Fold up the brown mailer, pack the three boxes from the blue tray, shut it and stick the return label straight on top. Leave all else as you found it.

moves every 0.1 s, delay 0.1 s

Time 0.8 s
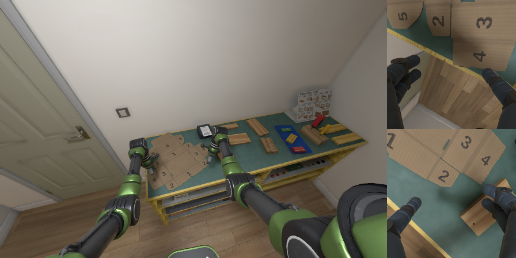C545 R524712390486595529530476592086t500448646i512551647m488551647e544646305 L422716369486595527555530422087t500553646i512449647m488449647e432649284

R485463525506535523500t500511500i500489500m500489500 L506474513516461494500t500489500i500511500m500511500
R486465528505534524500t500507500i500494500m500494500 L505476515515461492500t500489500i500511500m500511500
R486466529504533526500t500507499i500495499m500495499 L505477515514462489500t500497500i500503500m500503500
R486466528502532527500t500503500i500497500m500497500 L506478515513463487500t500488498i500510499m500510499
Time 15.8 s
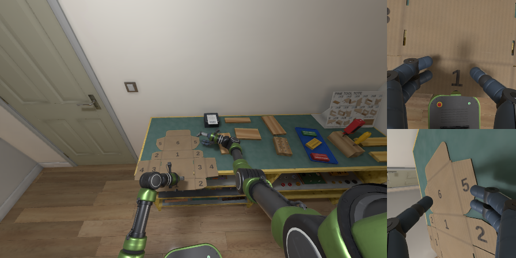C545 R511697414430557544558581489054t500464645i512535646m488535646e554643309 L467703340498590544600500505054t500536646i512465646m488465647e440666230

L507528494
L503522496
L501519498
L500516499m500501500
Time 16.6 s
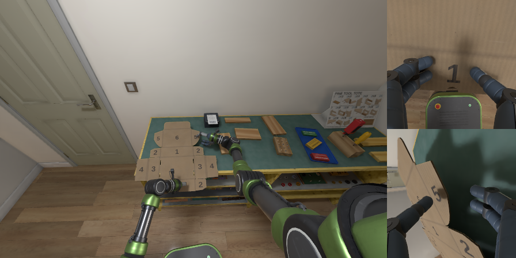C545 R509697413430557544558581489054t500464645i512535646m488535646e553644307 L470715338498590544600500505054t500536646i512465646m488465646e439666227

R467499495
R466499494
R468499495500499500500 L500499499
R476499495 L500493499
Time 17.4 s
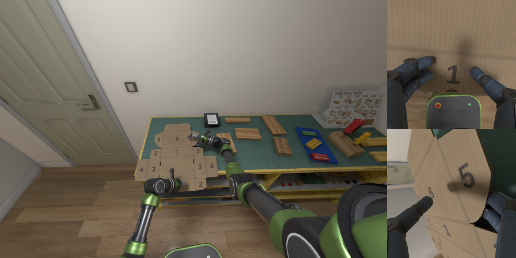C545 R494697411430557543558580490054t500464645i512535646m488535646e547646305 L470711338498590544600500505054t500536646i512465646m488465646e439666227

L481480535493502503500
L476484550492502504500
L477489556492502504500
L483497553
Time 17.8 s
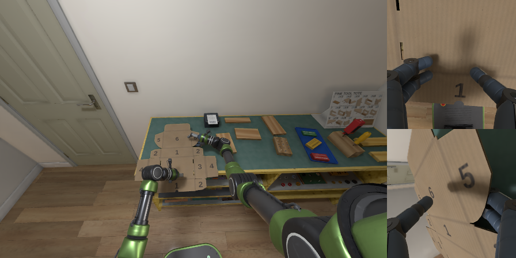C545 R494697411430557543558581490054t500464645i512535646m488535646e547646306 L464706350496592538600504503054t500536646i512465646m488465646e441665240

L490504544
L495511528
Ri500499500 L498515514
L499518504500500500500
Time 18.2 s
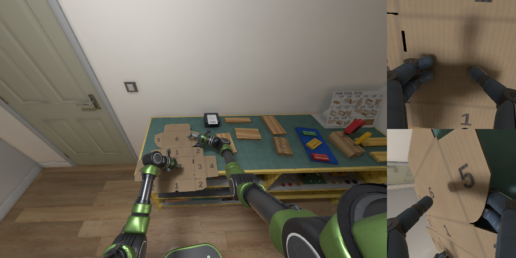C545 R494697410430557543558581489054t500464645i512535646m488535646e547646305 L461707363494594534600505502054t500536646i512465646m488465646e441662256

L499519501
L499517500
hold
R500499501499500499500m500496500
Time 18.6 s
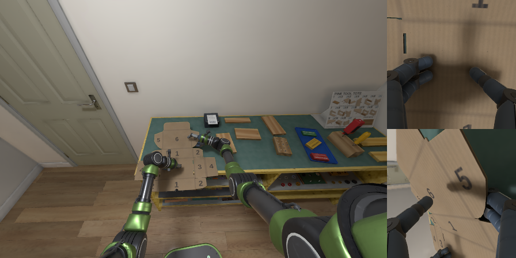C545 R494697411429556543558581490056t500464645i512535646m488539647e547646307 L461710365495594535600505501053t500535645i512465646m488465646e441662259

Rm500495499 Lt500502501
Rm500494499 Lm500500502
Rm500493499
Rm500493499
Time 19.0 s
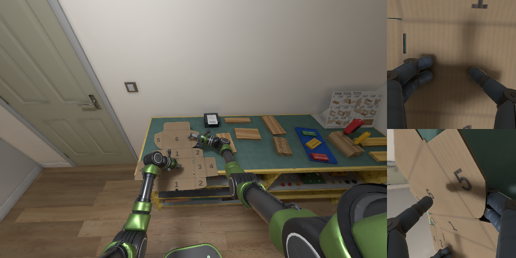C545 R494697411430557543559580489055t500464645i512535646m488538647e547645307 L461710365495594535600505501053t500535645i512465646m488465646e441662259

R499498499504498499500m500492499 Lt500503501
R497498495510495499500
R496498491516491498500m500492499 Lm500500502
R495498488519489498500
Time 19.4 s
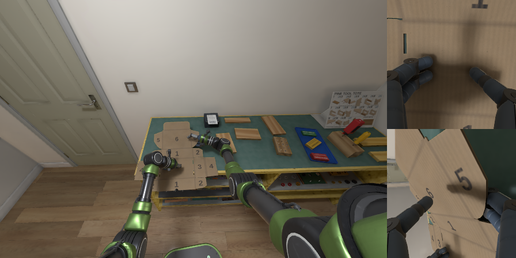C545 R494697411429555544559580496055t500464645i512535646m488537647e547645307 L461710365495594535600505502053t500535645i512465646m488465646e441662260

R494498486521488497500m500491499 Lt500504502
R493498485521487497500i500501500 Lm500500503
R494498482520487495500
R495498480519486494500
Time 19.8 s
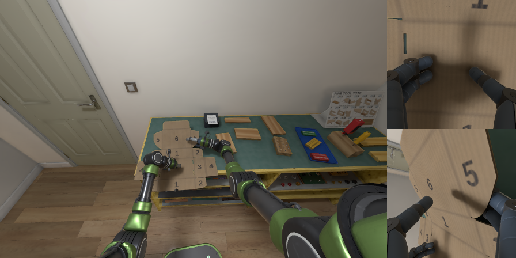C545 R492696407425547546561576522055t500464645i512536646m488536646e547645308 L461710365494594535600505502053t500535645i512465646m488465647e441662259

R496499477519486492500i500498500m500492499 Lt500505501m500500502
R497498477518486491500 L499514499
R498500476518486490500
R498502477517487489500
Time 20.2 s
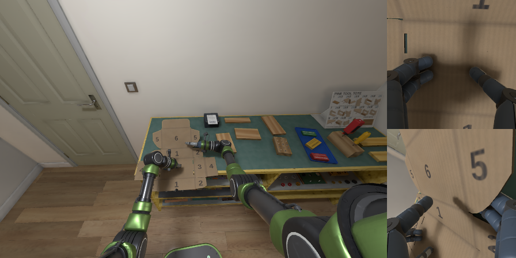C545 R492695400422543545562564546054t500464645i512537646m488534647e548646306 L461710365494594535600506502053t500536646i512465646m488466647e441662260

R498505477517487488500i500497500 Lt500505501
R498507477517488487500 Lm500499501
R499507478517488487500m500495499
R499510478517488486500
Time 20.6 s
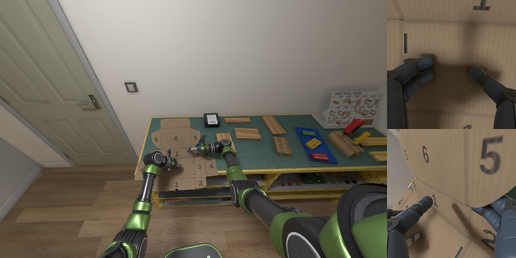C545 R491695394422545543561544566054t500464645i512536646m488533647e548650301 L461710365494594535600505502053t500536646i512465646m488466647e441662260

R500512478517488486500i500496500
R501514478516489486500m500496499 Lm500498501
R501516479516490486500m500497500 Lt500506501
R501515481517491486500
